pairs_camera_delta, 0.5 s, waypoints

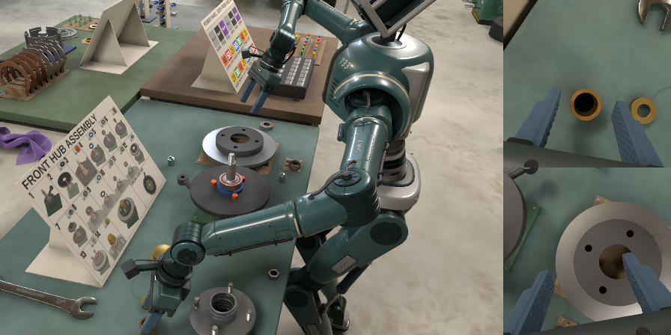R -7 -193 1399, -46 82 33, -42 -53 73, 70. L -208 296 923, -46 76 46, -12 -56 82, 52. Base. Camera 845, 6 -82 -57

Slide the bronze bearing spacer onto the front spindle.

R: position x=+35 y=-109 z=+173 rotation rx=+1.5 ry=+18.9 rz=+4.5 | L: position x=+0 y=+0 z=+0 rotation rx=+0.0 ry=+0.0 rz=+0.0 | base forward=+0 left=+0 turn_left=+0.0
